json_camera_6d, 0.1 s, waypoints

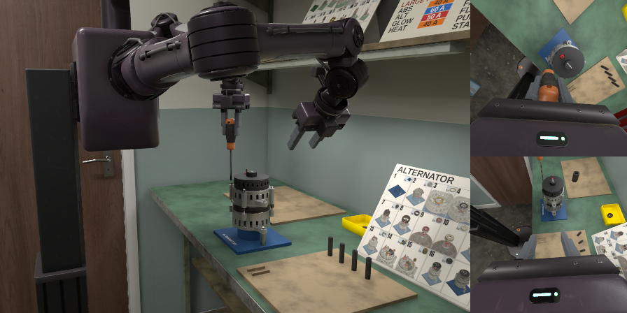R 159 -31 928, -28 59 76, 92 -7 39, 50. L -13 -80 1276, 0 98 17, 91 7 -40, 31. Base. Camera 494, 0 -99 -17
{"right": {"position": [0.159, -0.031, 0.928], "rotation": [-0.284, -0.808, 0.517, 0.916, -0.070, 0.395], "gripper": 0.050}, "left": {"position": [-0.013, -0.080, 1.276], "rotation": [0.406, -0.157, 0.900, 0.914, 0.075, -0.399], "gripper": 0.031}, "base": [0.000, 0.000, 0.000]}

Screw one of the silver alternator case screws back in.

{"right": {"position": [0.159, -0.031, 0.929], "rotation": [-0.285, -0.805, 0.521, 0.916, -0.068, 0.395], "gripper": 0.050}, "left": {"position": [-0.013, -0.080, 1.276], "rotation": [-0.461, -0.153, 0.874, 0.887, -0.074, 0.455], "gripper": 0.023}, "base": [0.001, 0.001, 0.000]}
